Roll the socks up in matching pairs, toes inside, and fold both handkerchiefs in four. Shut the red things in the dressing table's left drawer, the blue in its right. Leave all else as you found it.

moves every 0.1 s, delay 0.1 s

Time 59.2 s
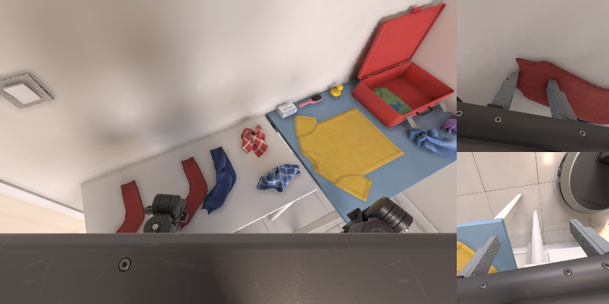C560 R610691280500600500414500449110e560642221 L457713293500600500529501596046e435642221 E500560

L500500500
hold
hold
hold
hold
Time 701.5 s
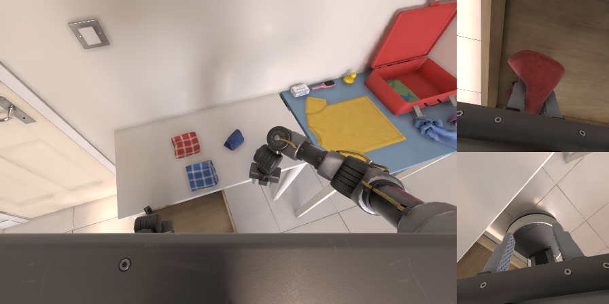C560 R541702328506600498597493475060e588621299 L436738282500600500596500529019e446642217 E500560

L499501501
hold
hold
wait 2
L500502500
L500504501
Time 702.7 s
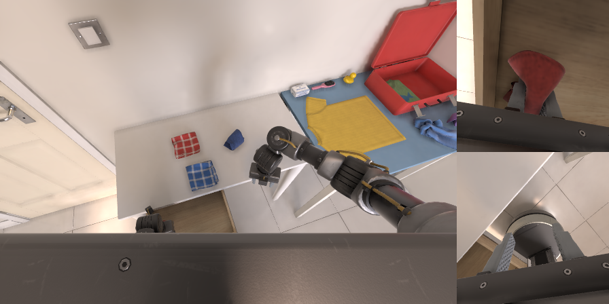C560 R541702328506600498597493475060e588621299 L436740283500600500596500529019e445642219 E500560

L500504500
L499504501
L499504501
L500504501
L500504501
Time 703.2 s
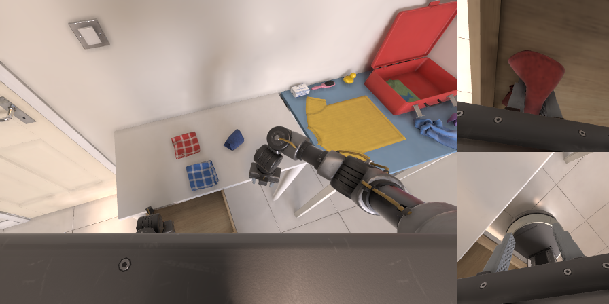C560 R541702328506600498597493475060e588621299 L436742284500600500596500529020e445642220 E500560

L500499500
L500499499
hold
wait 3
L500500500500500500490
hold
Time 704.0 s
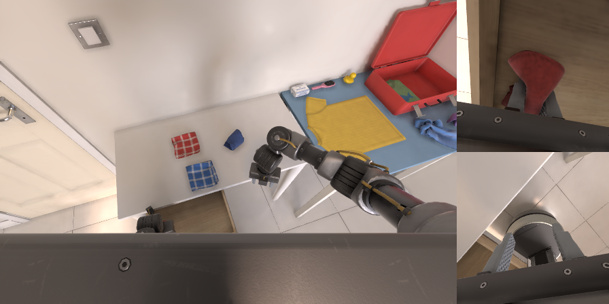C560 R541702328506600498597493475060e588621299 L436742284500600500596500529019e445642220 E500560

L501500500
hold
L500500500500500500504
L500500500
L501500500500500500513
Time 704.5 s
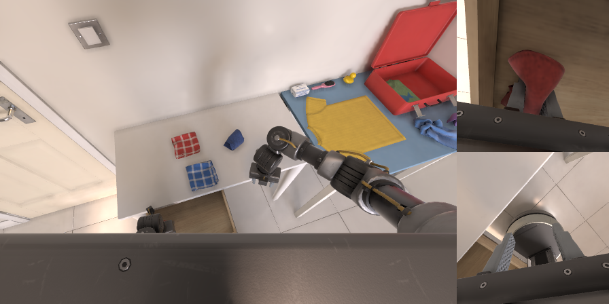C560 R541702328506600498597493475060e588621299 L436742284500600500596500529021e445642220 E500560

hold
L502500501500500500513
hold
L501499500500500500513
L501499500
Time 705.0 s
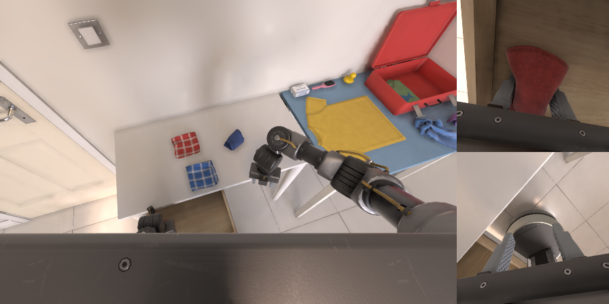C560 R541702328506600498597493475060e588621299 L437742284500600500596500529060e445642220 E500560

L502499500500500500507
hold
hold
hold
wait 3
L500495501
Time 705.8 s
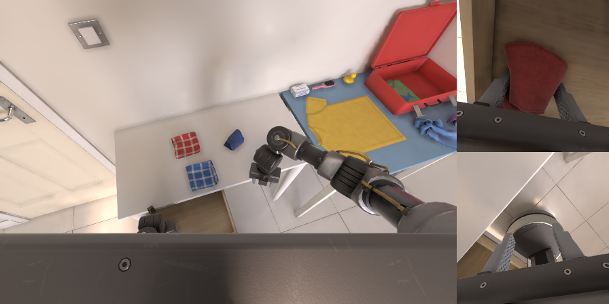C560 R541702328506600498597493475060e588621299 L437741284500600500596500529067e445642220 E500560

L500489500
L500483500
L501478500
L501476500
L500476500
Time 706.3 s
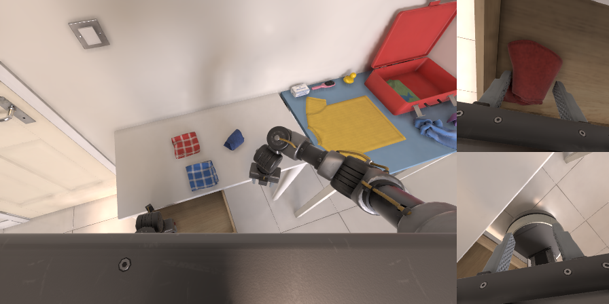C560 R541702328506600498597493475060e588621299 L438733284500600500596500529067e446641215 E500560

L500476500
L500476501
L501476502
L502477503
L503477504
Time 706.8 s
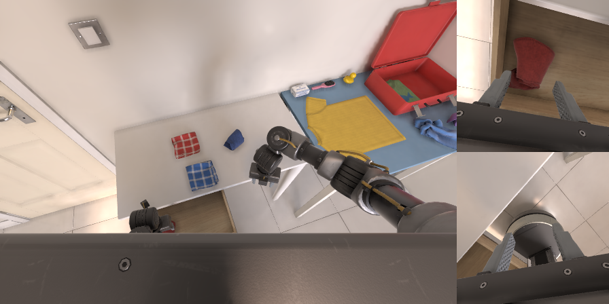C560 R541702328506600498597493475060e588621299 L438719285500600500596500529067e444640211 E500560

L502477504
L502481504
L502487503
L501493502
hold
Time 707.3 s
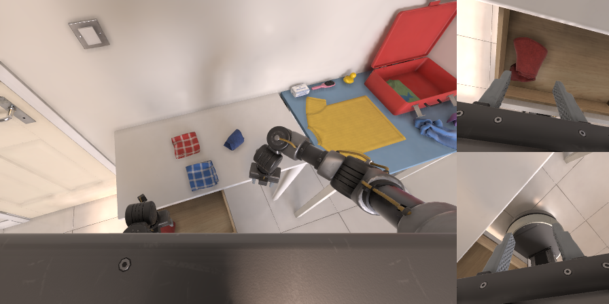C560 R541702328506600498597493475060e588621299 L439710286500600500596500529067e441640210 E500560

L500500500
hold
L500499501
L500494508501499500500
L501488517502499500500
L503482528502500501500
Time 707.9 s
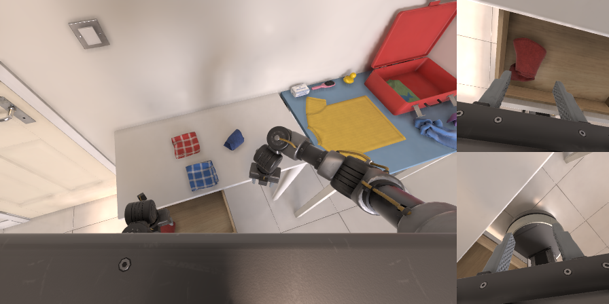C560 R541702328506600498597493475060e588621299 L439708290500600502595500530067e440641213 E500560

L504479536502500501500
L505482541503500501500
L506487542503500500500
L507492542503500501500
L509495543503500501500
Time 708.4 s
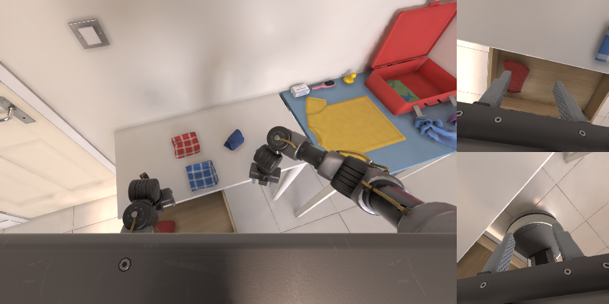C560 R541702328506600498597493475060e588621299 L442700309499600506595500530067e435644230 E500560

L509497543503500501500
L511497545503500500500
L511497545503500500500
L511497545503501501500
L510497545503500501500
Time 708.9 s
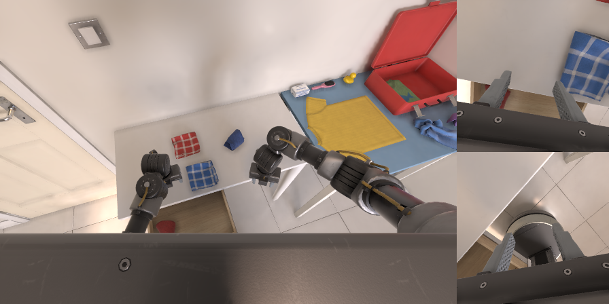C560 R541702328506600498597493475060e588621299 L447699332497599511595500530067e437644252 E500560

L510497545503500501500
L510498544503500500500
L508498545503500500500
L506499545503500501500
L505501544503500501500
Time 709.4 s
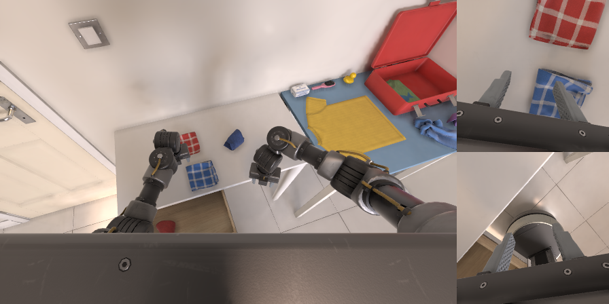C560 R541702328506600498597493475060e588621299 L452698356496599516595500530067e442638274 E500560

L503506544503500501500
L501510542503500501500
L500510534
L500508524502500500500
L500504513
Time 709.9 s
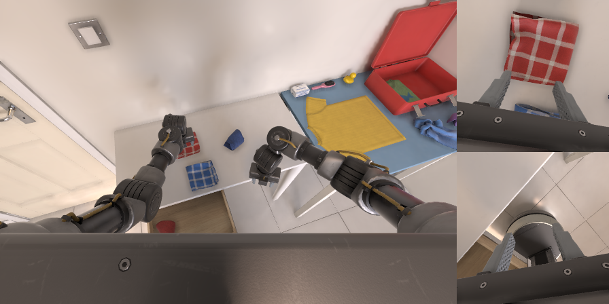C560 R541702328506600498597493475060e588621299 L453702377494598519596500530067e446627293 E500560

hold
hold
hold
L499503501
L499507504
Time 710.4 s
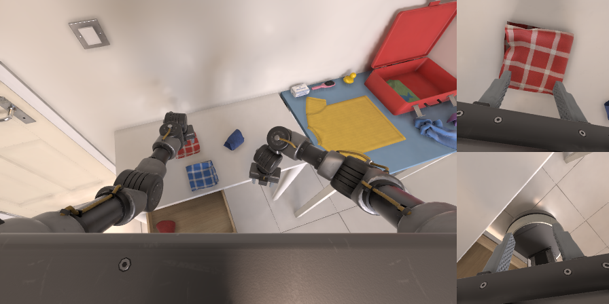C560 R541702328506600498597493475060e588621299 L453703380494598520596500530067e447626295 E500560

L499511506
L498513507500501500500
L498515506
L499515506
L500513504
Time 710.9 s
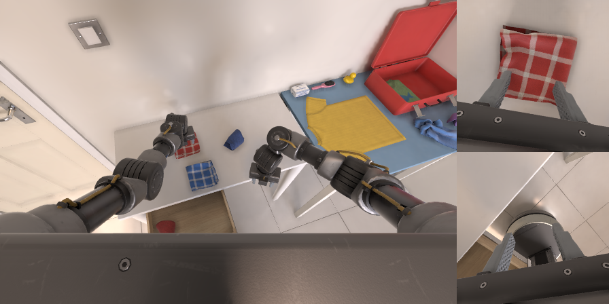C560 R541702328506600498597493475060e588621299 L452710382494598520596500529067e448618305 E500560

L499509502e502467530
Le500477520
L498500499
hold
hold
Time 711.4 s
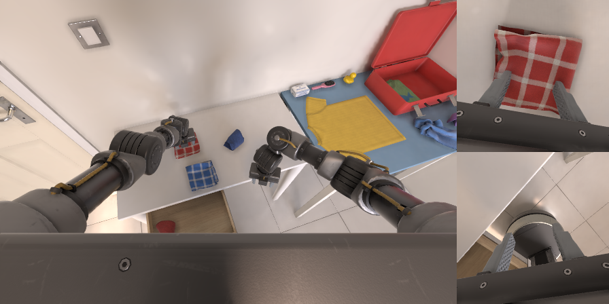C560 R541702328506600498597493475060e588621299 L452713383494598520596500529067e449608313 E500560

hold
L500501499e499505496
Le499507494
L500501498
hold
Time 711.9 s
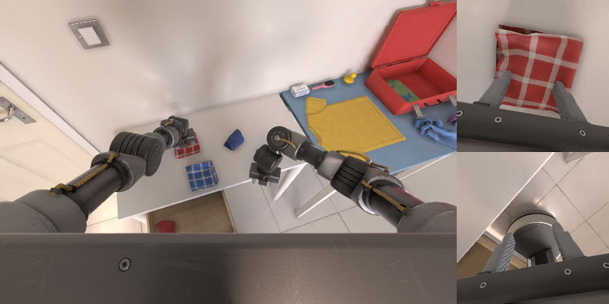C560 R541702328506600498597493475060e588621299 L452713383494598520596500529067e448610312 E500560

hold
hold
L498500500
L495501498
L491502496
L488501495
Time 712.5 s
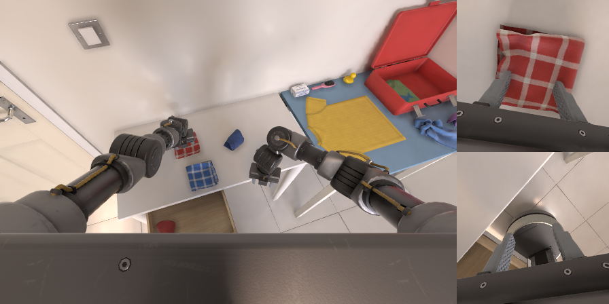C560 R541702328506600498597493475060e587621299 L451714382494598520596500529067e447611311 E500560

L487501494
L486502492
L486501493
L488502492
L488502492
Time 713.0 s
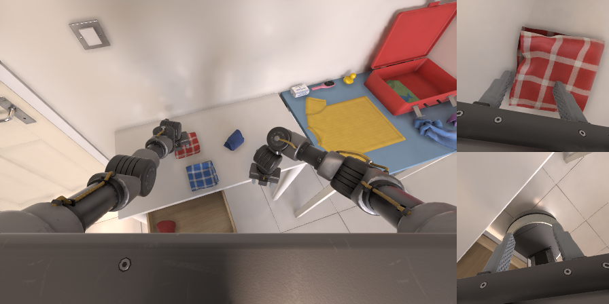C560 R541702328506600498597493475060e588621299 L444715379494598520596500529067e441622300 E500560

L487502492
L488502491
L487501491
L487501490
L488501490
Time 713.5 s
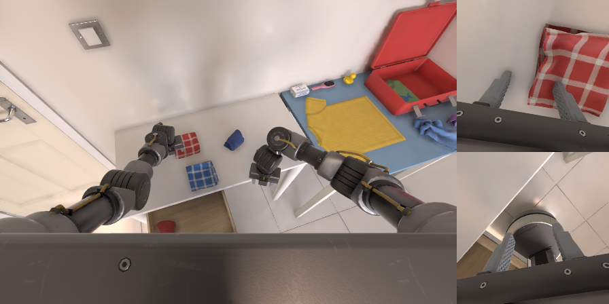C560 R541702328506600498597493475060e588621299 L437716374494598520596500529067e437628293 E500560

L489502489
L489502488
L490502488
L493502488
L495502487
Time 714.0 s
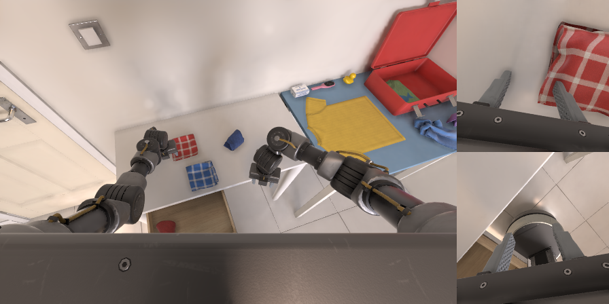C560 R541702328506600498597493475060e587621299 L431716369494598521596499529067e434633285 E500560

L496503486
L497504485
L498504484
L499504485499500501500
L500505487
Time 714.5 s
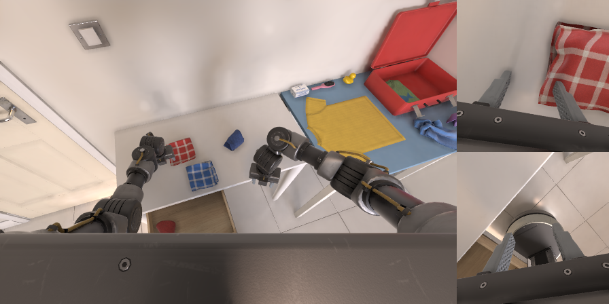C560 R541702328506600498597493475060e587621299 L430716362495598521596499529067e432637277 E500560

L500505491
hold
L500505497
hold
hold
L500499498
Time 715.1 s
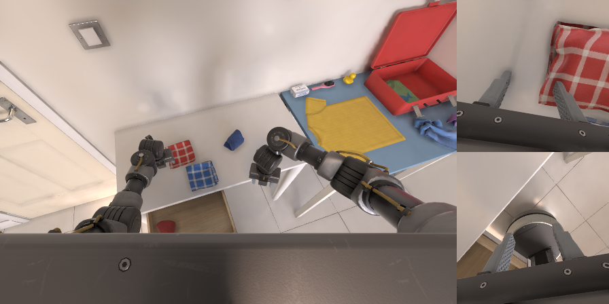C560 R541702328506600498597493475060e587621299 L430716359495598521596499529067e432638274 E500560

L500493498
L500489500
L502487501
L506491503499499500500
L512495507
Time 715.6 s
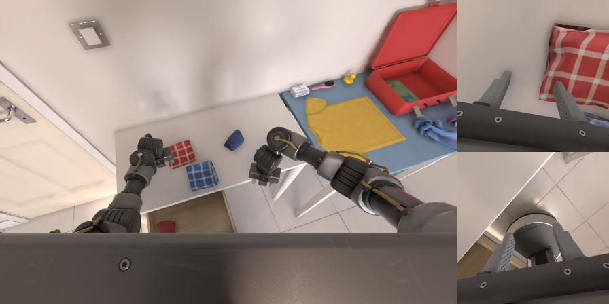C560 R541702328506600498597493475060e588621299 L431712359494598520596500529067e433638273 E500560

L518498511498498500500
L522499513
L524499514499498499500
L523500513499498499500
L519500511
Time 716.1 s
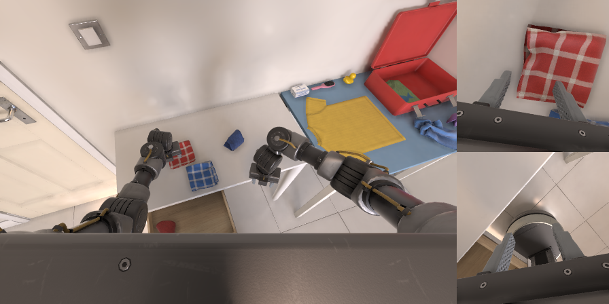C560 R541702328506600498597493475060e587621299 L442711365494598517595500533067e438634282 E500560

L514501509499499500500
L508506506
L504509503
L502506501
hold
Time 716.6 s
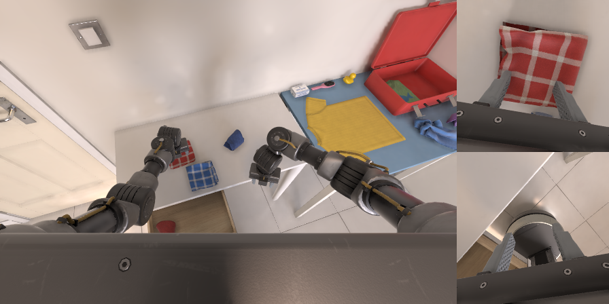C560 R541702328506600498597493475060e588621299 L446714368494599516594500534067e441631288 E500560

L500500500
hold
hold
L500501500
L500503500
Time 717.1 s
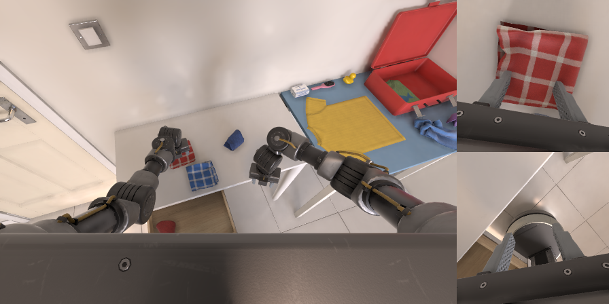C560 R541702328506600498597493475060e588621299 L446714368494599516594500533067e441631288 E500560

L500503500
L500503500
L500503500
L500503500
L500503500
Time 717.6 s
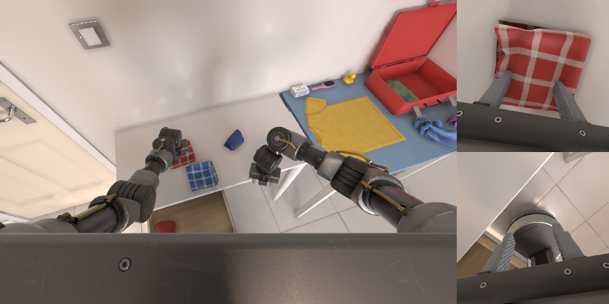C560 R541702328506600498597493475060e588621299 L446716369494599516594500533067e442630289 E500560

L500503500
L500503500500500500497
L500499500500500500509
hold
hold
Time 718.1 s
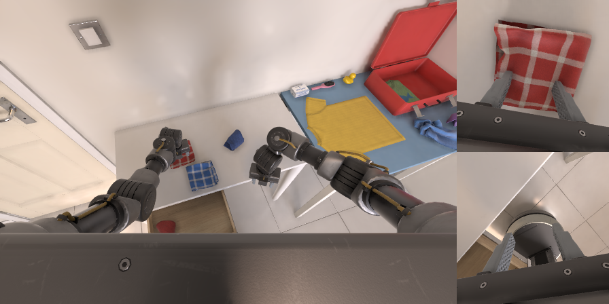C560 R541702328506600498597493475060e587621299 L446716369494599516594500534064e442630289 E500560

hold
hold
hold
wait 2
L500501500
hold
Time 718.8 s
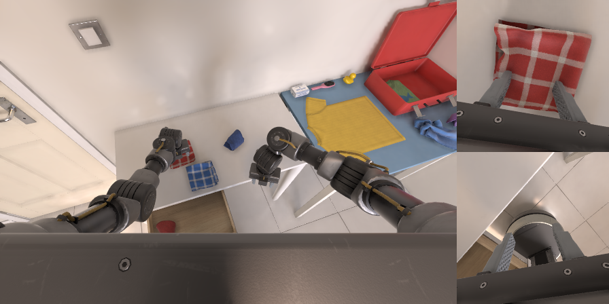C560 R541702328506600498597493475060e588621299 L446716369494599516594500534066e442630289 E500560

L500501500
L498502499
L494502498
L489501497
L486501495
L484502495
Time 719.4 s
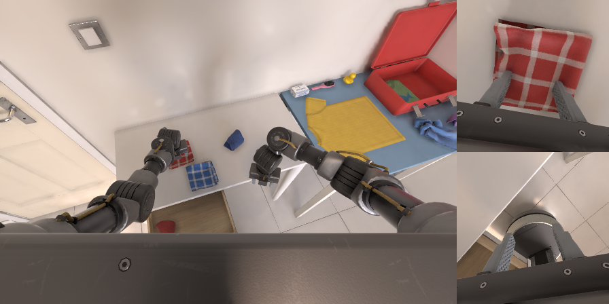C560 R541702328506600498597493475060e587621299 L442716368494599516594500533066e440631288 E500560

L483502494
L483502493
L483502492
L483502492
L485502491
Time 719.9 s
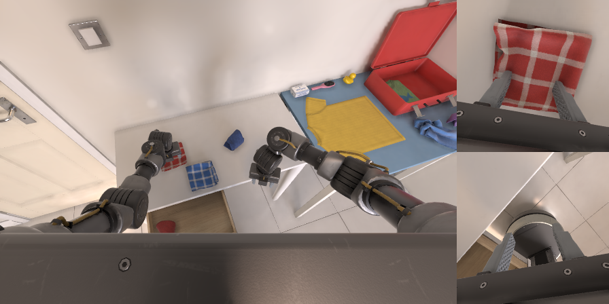C560 R541702328506600498597493475060e587621299 L434716365494599516594500533066e435634283 E500560

L487502490
L491502488500501500500
L495503485500502499500
L497503482500503499500
L499504480
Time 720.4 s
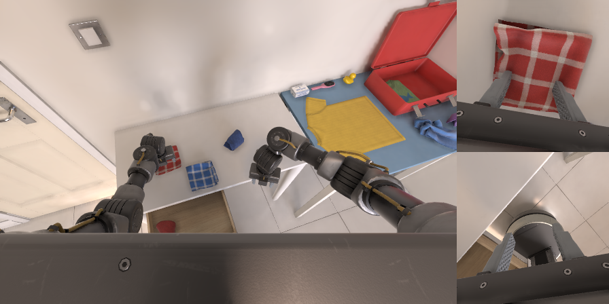C560 R541702328506600498597493475060e587621299 L430716359495598517595500532066e433637275 E500560

L501504481499502500500
L503505482
L505505483
L505505482
L505505482
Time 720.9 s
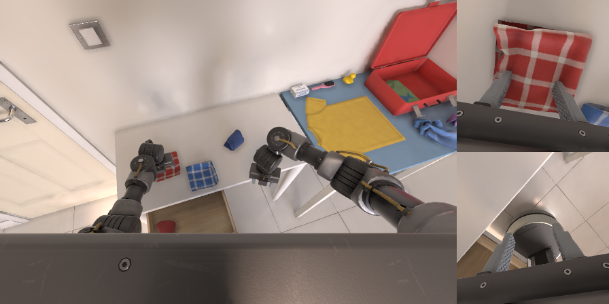C560 R541702328506600498597493475060e587621299 L431716351495598517596500529066e433640266 E500560

L505505482
L505505482
L505505482
L505506482
L506506481
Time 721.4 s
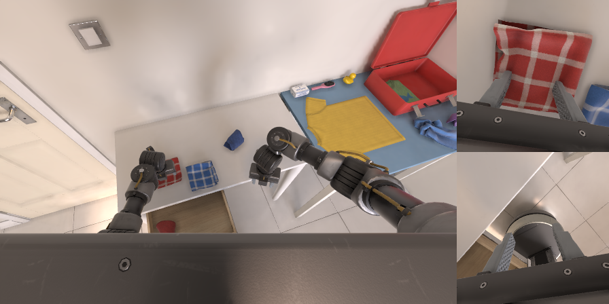C560 R541702328506600498597494475060e587621299 L434716342495598517596500529066e433643258 E500560

L506505481
L505506481
L505506482
L505505481
L505506480
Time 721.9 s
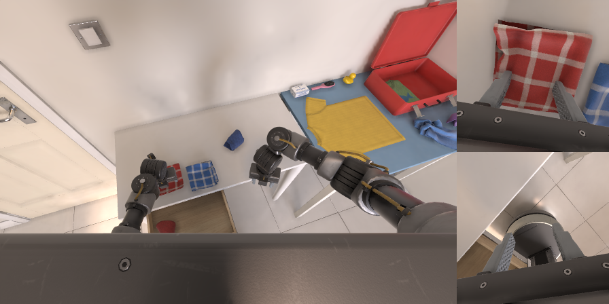C560 R541702328506600498597494475060e587621299 L436716334495598517596500529066e433644249 E500560

L504506483
L504505485
L502505490
hold
hold
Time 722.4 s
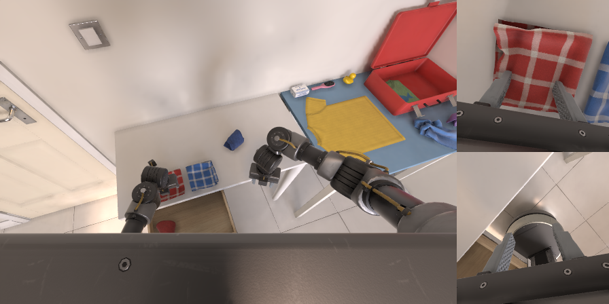C560 R541702328506600498597494475060e587621299 L438716328495598517596500529066e433644244 E500560

hold
L500504496
L501503494
L502503493
L502503491
L503503490
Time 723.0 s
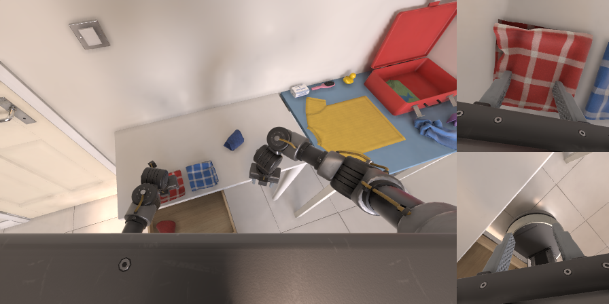C560 R541702328506600498597493475060e587621299 L439716326495599516596500529066e433644242 E500560

L503503489
L503503489
L502503490
L502503490
L503503490
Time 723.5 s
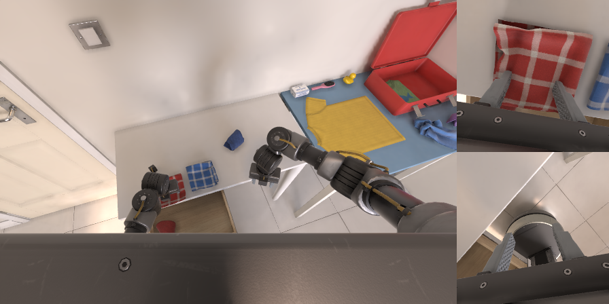C560 R541702328506600498597493475060e587621299 L440716322495599516596500529066e432644237 E500560

L503503490
L503503489
L503503489
L503503490
L503503491
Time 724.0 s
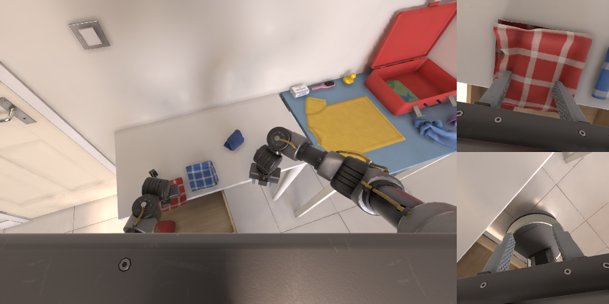C560 R541702328506600498597493475060e587621299 L442716317495599516596500529066e431644233 E500560

L502503492
L501503495
hold
hold
hold
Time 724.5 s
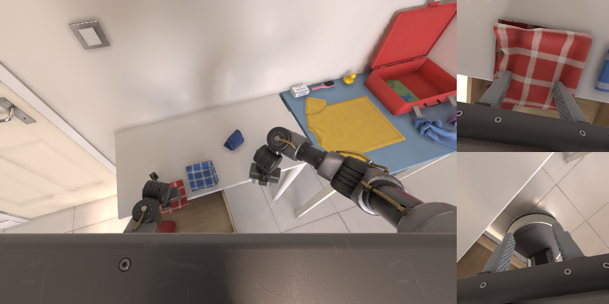C560 R541702328506600498597493475060e587621299 L442716315495599516596500529066e431644232 E500560

hold
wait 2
L500496498
L500489498
L500484499502497499500
L501484497504494499497
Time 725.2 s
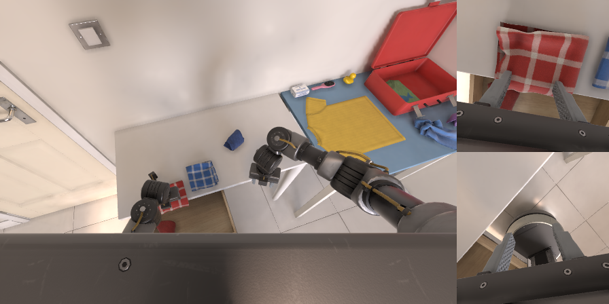C560 R541702328506600498597493475060e588621299 L442712314495598517595500531066e431644229 E500560

L502486495506491498500
L502489494507488498500
L504492493508486498500
L504493492508486498500
L503494490508486498500
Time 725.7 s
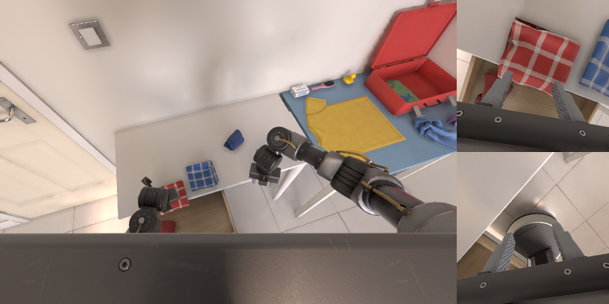C560 R541702328506600498597493475060e588621299 L444706310493595529585490552063e426642222 E500560

L504494490508486498500
L504496490509486498500
L503497490509486498500
L502498491509487497500
L503499492509487496500
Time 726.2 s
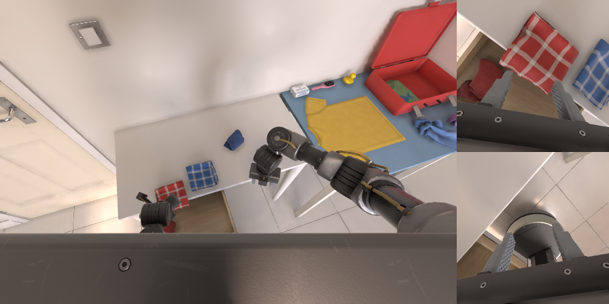C560 R541702328506600498597493475060e588621299 L446704305489590542568476569063e424640215 E500560

L503500493510488495500e507496481
L504501493511489495500
L503501493511490495500
L503502493511489495500
L502502493511489495500
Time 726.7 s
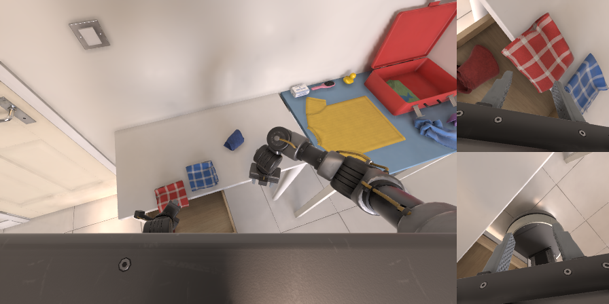C560 R541702328506600498597493475060e588621299 L447705302487583555552458575063e428637205 E500560

L503503493511489494500
L502504494511490494500
L502504494512490495497
L501504494511489495500
L501504495511489495500
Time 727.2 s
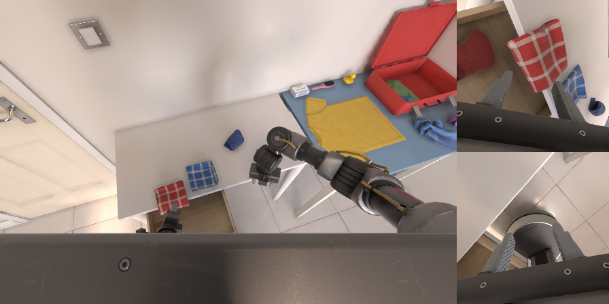C560 R541702328506600498597493475060e588621299 L448707298482570569529437572060e434635198 E500560

L501505496511489495500
L501505496511489494500
L501505498511491493500
L500506498512492493500
L500509499512492492500
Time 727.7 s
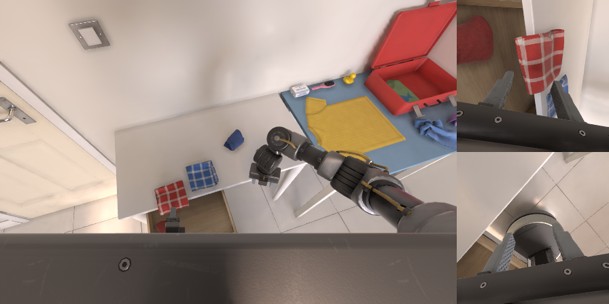C560 R541702328506600498597493475060e587621299 L448709297477559578511422562060e440634197 E500560

L501510499512492491500
L500511500512493492500
L500511500511493492500
L499509502510494493500
L498506505508495494500
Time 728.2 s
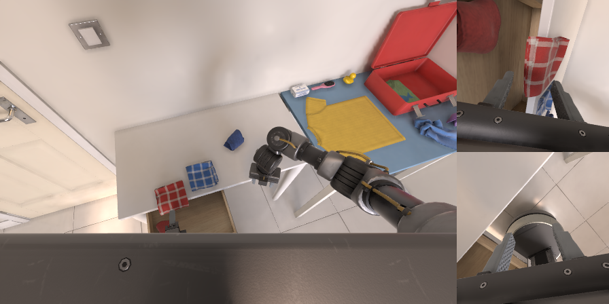C560 R541702328506600498597493475060e587621299 L448715297474545586491411544060e447636201 E500560

L497505510
L496503513501499499500
L497502510
hold
hold
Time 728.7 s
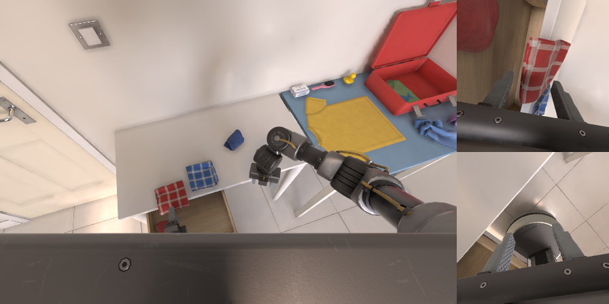C560 R541702328506600498597493475060e588621299 L447717301474542587487409540060e448638205 E500560

hold
hold
hold
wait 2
L499503501
L499506502
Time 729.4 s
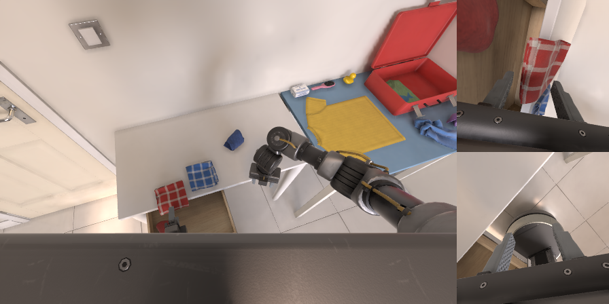C560 R541702328506600498597493475060e588621299 L447717301474542587487409540060e448638206 E500560

L499508504
L499508506
L498505508500501501500
L497502510
L496501511
